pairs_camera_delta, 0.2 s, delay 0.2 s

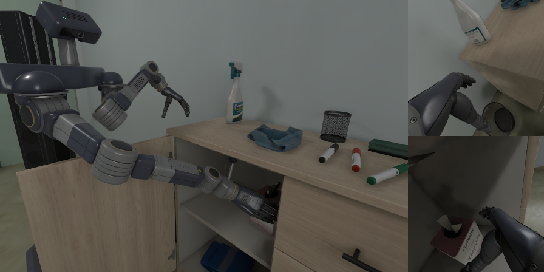R 211 245 781, 52 41 75, 72 26 -64, 96, tips 15 -26 115, 21 119 116, 4 120 117, -12 120 113, -28 117 92. L -138 -102 1031, -2 96 29, -96 6 -27, 96, tips 15 12 123, 21 -106 124, 4 -106 125, -13 -107 122, -28 -104 102. Camera 590, 2 -96 -29

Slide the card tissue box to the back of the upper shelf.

R: position x=+11 y=+4 z=+14 rotation rx=+1.3 ry=+1.2 rz=-0.8 thumb thumb_x=+0 thumb_y=+0 thumb_z=+0 index index_x=+0 index_y=+0 index_z=+0 middle middle_x=+0 middle_y=+0 middle_z=+0 ring ring_x=+0 ring_y=+0 ring_z=+0 little little_x=+0 little_y=+0 little_z=+0 | L: position x=+0 y=+0 z=+0
